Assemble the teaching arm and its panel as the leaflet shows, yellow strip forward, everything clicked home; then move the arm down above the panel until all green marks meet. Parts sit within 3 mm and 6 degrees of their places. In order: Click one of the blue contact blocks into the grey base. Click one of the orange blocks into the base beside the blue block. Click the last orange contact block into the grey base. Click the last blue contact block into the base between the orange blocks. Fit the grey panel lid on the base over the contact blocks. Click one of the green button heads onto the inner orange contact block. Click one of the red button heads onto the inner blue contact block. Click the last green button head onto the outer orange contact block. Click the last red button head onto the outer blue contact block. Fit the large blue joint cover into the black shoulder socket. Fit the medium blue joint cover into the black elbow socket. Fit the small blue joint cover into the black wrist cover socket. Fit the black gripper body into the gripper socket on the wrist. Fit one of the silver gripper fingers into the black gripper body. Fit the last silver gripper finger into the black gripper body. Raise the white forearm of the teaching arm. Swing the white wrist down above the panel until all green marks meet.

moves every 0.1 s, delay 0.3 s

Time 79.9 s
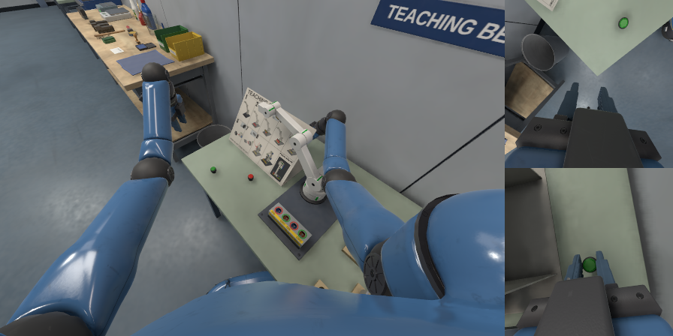C553 R566662424467586539576499565027e566618324 L422625400498599517475516405038e432597316

R481451504503497502500
R480451504503497501500
R478452502502498501500
R475452500502498501500
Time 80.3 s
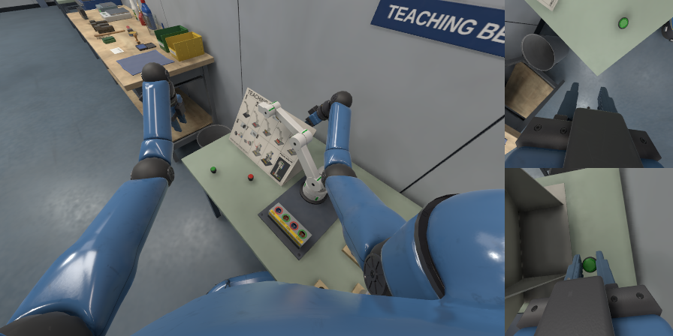C553 R559640426463584540573499569027e565613328 L422625400498599517475516405038e432597316

R473455498503497501500
R471457497503497501500
R468459495502497501500
R465462492502497500500
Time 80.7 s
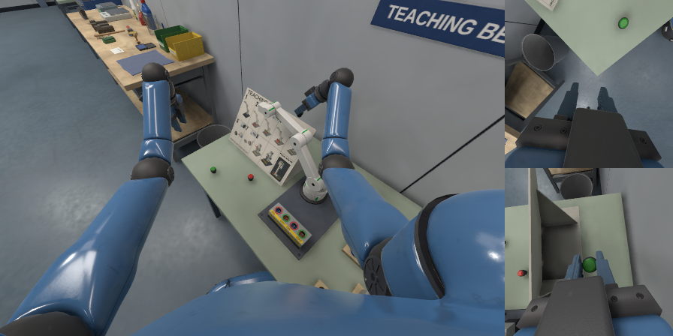C553 R549619426461581542570497571027e561607332 L422625400498599517475516405038e432597316

R462465489502497500500
R459469486502497501500
R458474484502496501500
R456479481501496501500
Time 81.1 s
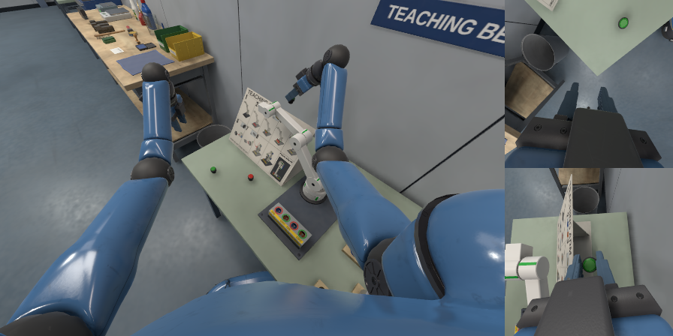C553 R534601424458580544567495574027e553603335 L422625400498599517475516405038e432597316

R455487478501496501500
R455496475501496500500
R457506473500496500500
R460517473499496500500
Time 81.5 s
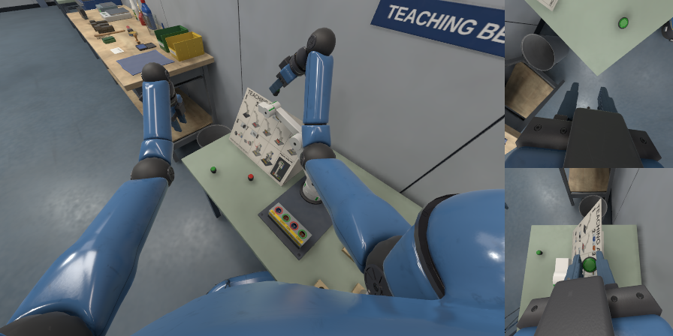C553 R512590415455578543563493578027e543603335 L422625400498599517475516405038e432597317

R466527474498496499500
R473535474497496499500
R478540474497496498500
R481542474496496497500
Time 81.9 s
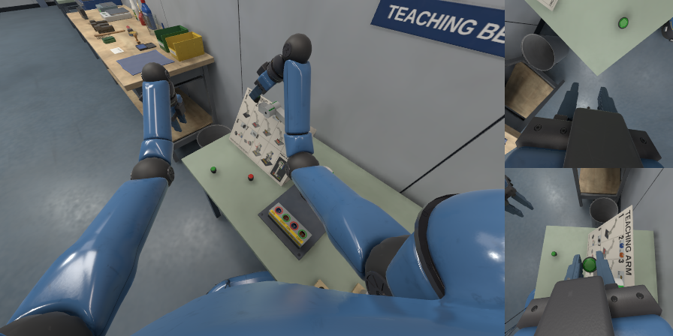C553 R496595404453578541559493581027e533612328 L422625400498599517475516405038e433597317

R483543475496496497500
R485544476496497497500
R487542477496497497500
R489539478496497498500
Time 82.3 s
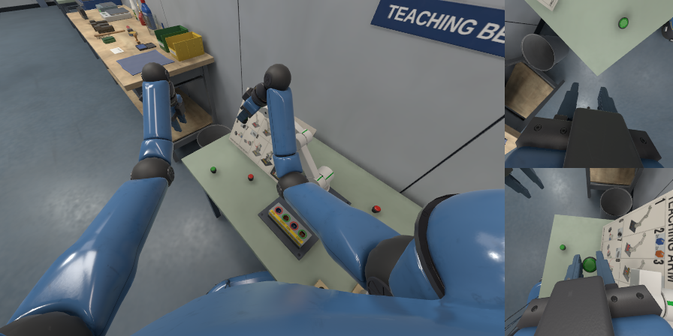C553 R486616391454582533553496585027e529624318 L422625400498599517475516405038e432597317

R491532482496498498500
R493524487497498498500
R496515492
hold
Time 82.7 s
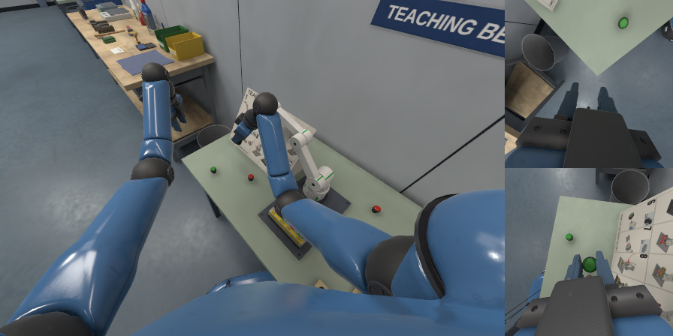C553 R480633382456586526549499587027e528633308 L422625400498599517475516405038e432597317

R500500499
hold
hold
B497500497
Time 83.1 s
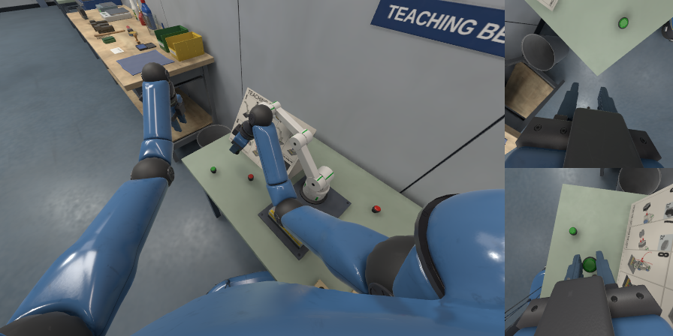C553 R479637380456587524548500588027e528634306 L422625400498599517475516405038e432597317

B488502490
B475504479
B463505468
B453507460
B446509454
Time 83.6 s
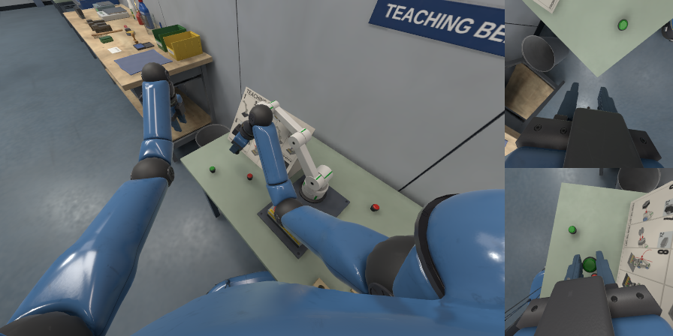C554 R479638379457587524548500588027e530634302 L422626399498599516475515404038e434597314

B442510449
B441510448
B442510450
B447510453
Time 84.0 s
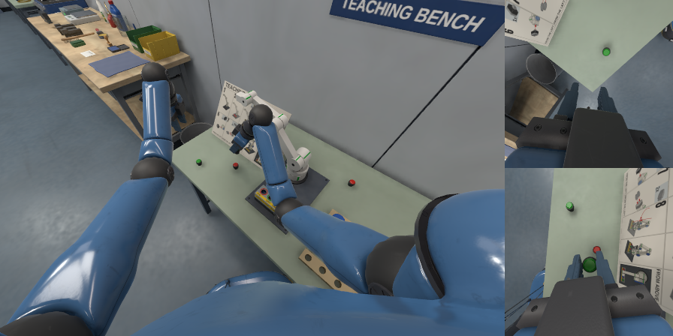C553 R479637380456587525548500587027e528634306 L422624400498599517475516405038e432597317

B454508459
B463506467
B474504477
B487502488
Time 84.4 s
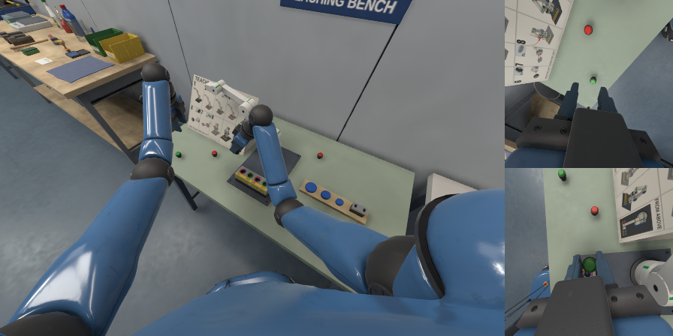C553 R479637380456586525548500587027e529634304 L422624400498598517475516405038e433597316

hold
hold
hold
hold
